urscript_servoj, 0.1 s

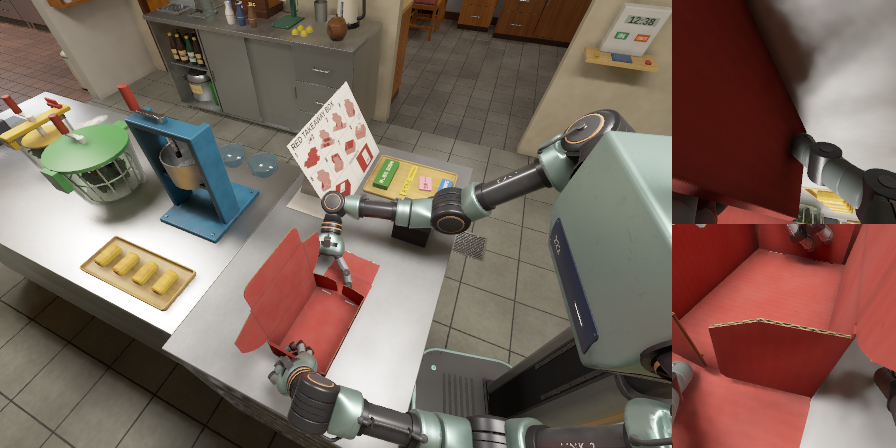R joints 34 4 52 63 -92 -11, 582 -69 20, -3 87 -49, 99 8 9, 126, tips 0 -73 145, 12 71 147, -12 71 146. L joints 19 1 89 29 -80 -122, 620 136 36, 44 -47 -77, 60 79 -13, 7, tips 0 13 145, 12 -14 144, -12 -8 145. Torso joints 737. Base. Camera 451 344 796, 14 -63 -76, -98 -20 -1
servoj([0.5976, 0.0649, 0.9001, 1.1073, -1.5976, -0.1978]) # right
rq_move(0) # right
set_thumb([0.000, -0.073, 0.145]) # right
set_index([0.012, 0.071, 0.147]) # right
set_middle([-0.012, 0.071, 0.146]) # right
servoj([0.3401, 0.0202, 1.5544, 0.5136, -1.3909, -2.1370]) # left
rq_move(240) # left
set_thumb([0.000, 0.013, 0.145]) # left
set_index([0.012, -0.014, 0.144]) # left
set_middle([-0.012, -0.008, 0.145]) # left
set_torso([0.737])
set_base([0.000, 0.000, 0.0000])

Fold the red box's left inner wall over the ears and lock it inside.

servoj([0.5929, 0.0651, 0.8993, 1.1032, -1.5878, -0.2141]) # right
rq_move(4) # right
set_thumb([0.000, -0.070, 0.146]) # right
set_index([0.012, 0.071, 0.146]) # right
servoj([0.3416, 0.0196, 1.5502, 0.5140, -1.3886, -2.1380]) # left
rq_move(249) # left
set_thumb([0.000, 0.011, 0.144]) # left
set_index([0.012, -0.012, 0.143]) # left
set_middle([-0.012, -0.006, 0.144]) # left
set_base([0.000, 0.000, -0.0003])
